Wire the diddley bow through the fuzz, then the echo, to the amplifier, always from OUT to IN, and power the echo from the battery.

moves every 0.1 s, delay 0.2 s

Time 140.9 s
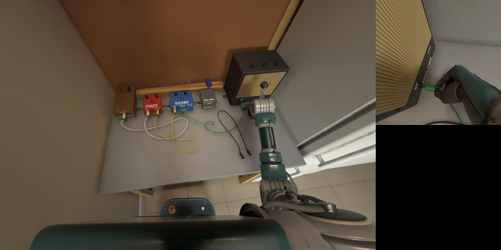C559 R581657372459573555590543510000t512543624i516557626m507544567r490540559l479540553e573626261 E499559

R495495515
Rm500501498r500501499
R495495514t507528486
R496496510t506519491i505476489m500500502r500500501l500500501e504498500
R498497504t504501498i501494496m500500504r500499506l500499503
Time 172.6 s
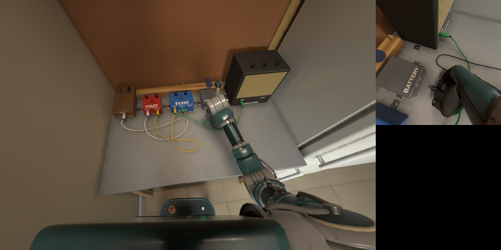C559 R534659365456581539590542512001t518534606i519556608m506545563r490543556l478541551e563626267 E499559

R499499508
R499499506
R498499506
R498500505
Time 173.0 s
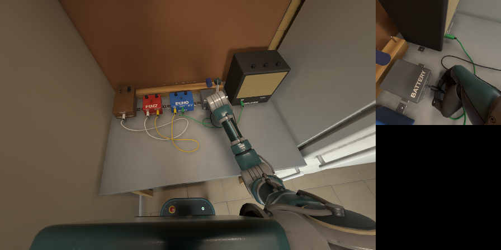C559 R534659370456581539590542513001t518534606i519556608m506545563r490543556l478541551e562625271 E499559

R498499504i501494497
Rt501507497i501493496
Rt502508497i502492495
Rt502509496i502490494
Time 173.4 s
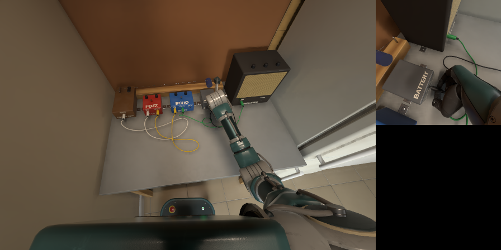C559 R533659372456581539590543513001t517534606i519556608m506545563r490543556l478541551e561625273 E499559

Rt502512494i502488492
R499498502t502516491i503485489
R499497504t503516491
R498497504t504517491i501483489
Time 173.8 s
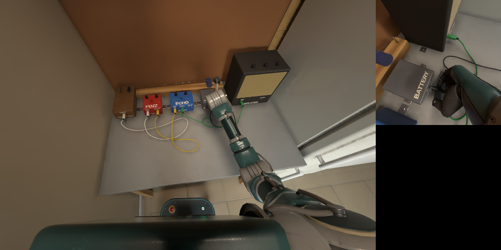C559 R533659372456581539590542513001t517535606i521556608m506545563r490543556l478541551e561625273 E499559

R498498505
R499498505
R499497506
R499498507
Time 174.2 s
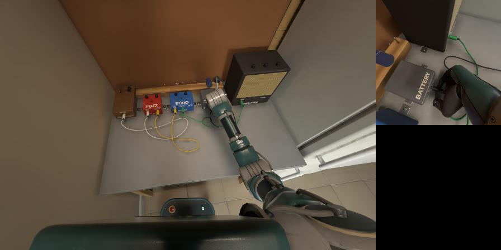C559 R533659373456581539590542513000t516535606i518556608m506545563r490543556l478541551e560624274 E499559

R498498507
R498498507
R498497508
hold
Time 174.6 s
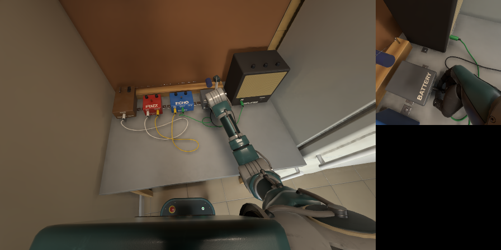C559 R533659374456581539590543513000t516535606i518556609m506545563r490543556l478541551e560624275 E499559

Rt504513494i503487492
R499498505t502504498i501495497
Rt500499500i500501500
Rt500498500
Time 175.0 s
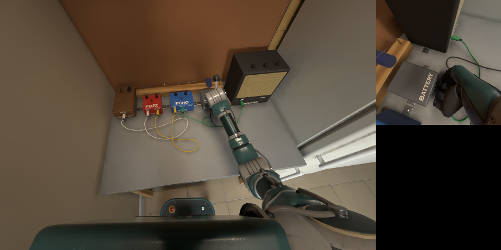C559 R533659375456581539590543513000t515535606i518556609m506545563r490543556l478541551e559624276 E499559

Rt500498500i500502500
R499499499t500497500i500503500
Rt500495501i499507500m500500502r500499501l500499501
R499499499t501497500i499508499m500499505r500498504l500499504
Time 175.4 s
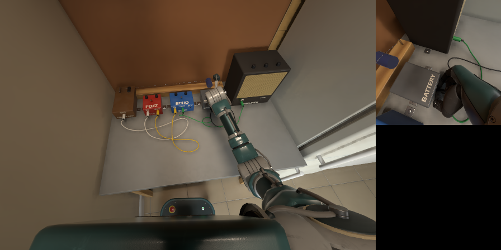C559 R533658376456581539590543513003t515533606i518558608m506545563r490543556l478541551e559623276 E499559

Rt502499500m500500506l500499503
Ri500501500m500500506r500499507l501499506
R499500497m500500506
R499501491i500498500r500500504l501499504e505501496
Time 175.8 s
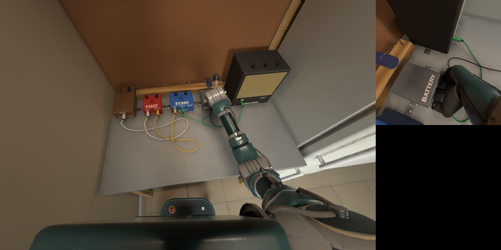C559 R533658376456581539590543513010t517530606i518566607m506544568r490541560l478540555e559623276 E499559

R500502485499500500500m500500502r500500502
R500503482m500500501
R499502484499500500500
R499501490
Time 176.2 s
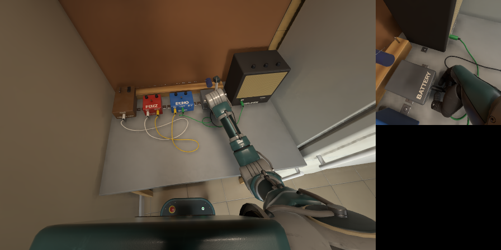C559 R533659372456581539590543512009t517530606i518564608m506544573r490540565l479539559e561624274 E499559

R499500496
hold
hold
Rt500502500i500497500
R499499500t500505500i500495500
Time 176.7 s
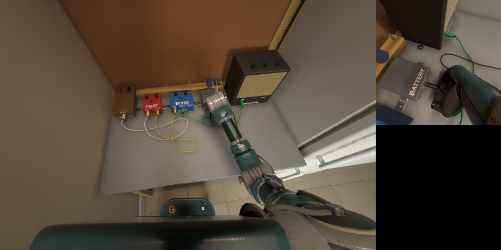C559 R533660368456581538590543512009t517530606i518564608m506544574r490540566l479539559e562625271 E499559

hold
Ri500495500
R499499500i500495500
Rt500501500i500495500
